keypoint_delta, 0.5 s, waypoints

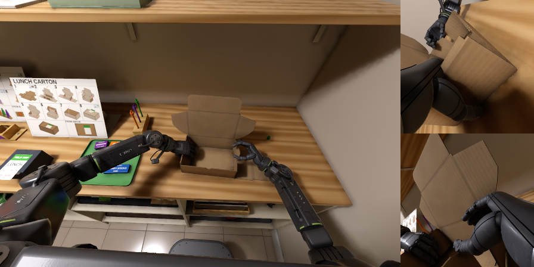R 153 541 359, -99 10 9, 5 -32 94, 33, tips 11 15 104, 18 60 105, 4 62 106, -6 66 104, -32 104 71. L -66 609 373, 15 96 23, -99 14 9, 37, tips 13 -14 105, 18 -63 106, 4 -64 105, -11 -65 102, -23 -66 92. Base. Head 3 50. Camera 631, 0 76 64, 100 0 0

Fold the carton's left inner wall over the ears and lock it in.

R500502501499502494500499506t500493501i500500500m499500500r499499500l500500500 L498516499498499503507498501t500500500i500500499m500499500r500500500l500500500 B500500500
